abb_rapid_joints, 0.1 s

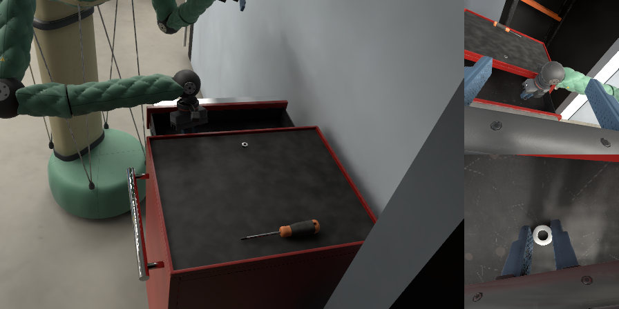R joints 30 44 -50 110 -146 91 76, 702 -262 870, 26 -13 -96, -46 -89 0, 22. L joints 2 17 -5 140 -114 60 -11, 578 89 1214, 53 -84 -7, -81 -53 26, 110. Torso joints 849. Camera 1215 -1139 1768, -28 69 -67, 86 49 14
T_ROB_R: MoveAbsJ [30.0,43.6,-50.1,110.1,-146.4,90.8,76.4], vmax, fine, tool0;
T_ROB_R: g_MoveTo 22.4;
T_ROB_L: MoveAbsJ [2.2,16.9,-4.5,140.3,-114.1,59.9,-10.7], vmax, fine, tool0;
T_ROB_L: g_MoveTo 110.0;
Set_torso [848.9];

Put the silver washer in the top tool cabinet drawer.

T_ROB_R: g_MoveTo 45.4;
